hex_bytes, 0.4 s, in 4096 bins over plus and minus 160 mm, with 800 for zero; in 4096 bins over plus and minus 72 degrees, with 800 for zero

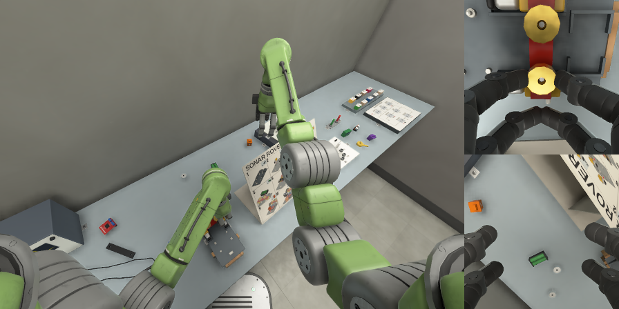R 120 475 513, 0 100 0, 1 0 -100, 74, tips 18 -45 146, 18 45 147, -18 45 147, -18 -45 147. L -46 715 256, 0 100 0, -56 0 83, 17, tips 18 16 145, 18 -17 146, -18 -4 145, -18 5 145. Base. Head 0 52. Camera 1594, 0 79 62, 100 0 0

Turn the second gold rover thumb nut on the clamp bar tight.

80080080080080080069080080080080080080080080080080080080080A7C780B804801982FBC800800800800800800800800800800800800800800800800800
